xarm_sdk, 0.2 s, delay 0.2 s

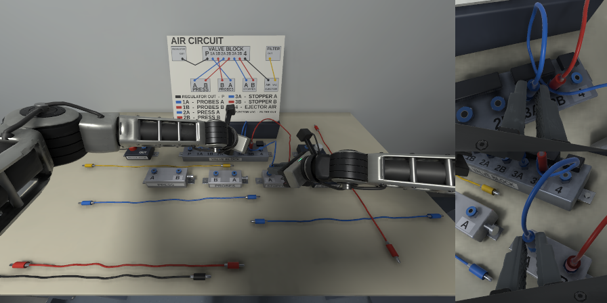R 451 -144 70, 55 47 -69, 64 -77 0, 12. L 565 -44 72, 62 -36 -70, -50 -87 1, 12. Base. Head 0 45. Camera 121 0 475, 71 0 -71, 0 -100 0
right.set_servo_cartesian([450.6, -143.5, 69.7, -179.6, -46.1, 39.8])
right.set_gripper_position(90)
left.set_servo_cartesian([564.5, -43.8, 72.0, 179.5, -45.5, -29.4])
left.set_gripper_position(90)
base.move(0.0, 0.0, 0.0)
head.move(0.1, 45.0)

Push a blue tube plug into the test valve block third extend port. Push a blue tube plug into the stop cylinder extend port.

right.set_servo_cartesian([450.3, -143.5, 54.3, -180.1, -45.5, 40.1])
right.set_gripper_position(0)
left.set_servo_cartesian([564.1, -43.8, 55.9, 179.9, -45.0, -30.2])
left.set_gripper_position(0)
base.move(0.1, 0.0, 0.0)
